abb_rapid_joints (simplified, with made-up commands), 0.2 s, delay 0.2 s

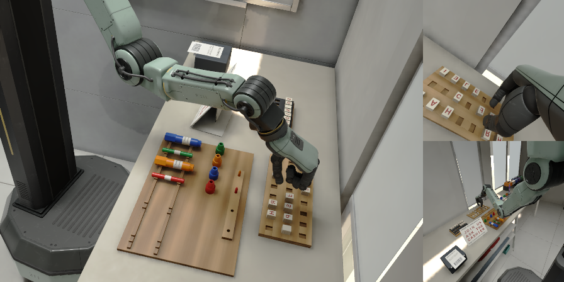R joints 17 34 74 15 -75 -23, 770 -136 84, 0 1 -100, 99 12 0, 10, tips 19 36 149, 21 76 150, 8 52 89, -13 48 79. Torso joints 638. Base. Camera 767 -869 805, -20 72 -67, 93 36 11
MoveAbsJ [16.8,34.4,74.4,15.0,-74.7,-23.3], v10, fine, tool0;
g_MoveTo 9.7;
Set_thumb [19.3,35.6,148.7];
Set_index [20.6,76.3,150.4];
Set_middle [7.8,52.4,89.3];
Set_ring [-13.4,48.4,79.4];
Set_torso [638.2];
Set_base [0.0,0.0,0.0];

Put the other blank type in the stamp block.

MoveAbsJ [23.2,44.5,53.7,19.3,-66.4,-33.2], v500, fine, tool0;
g_MoveTo 9.4;
Set_thumb [19.1,35.6,148.7];
Set_index [20.8,75.4,149.9];
Set_middle [7.7,52.7,89.3];
Set_ring [-13.4,49.2,78.6];
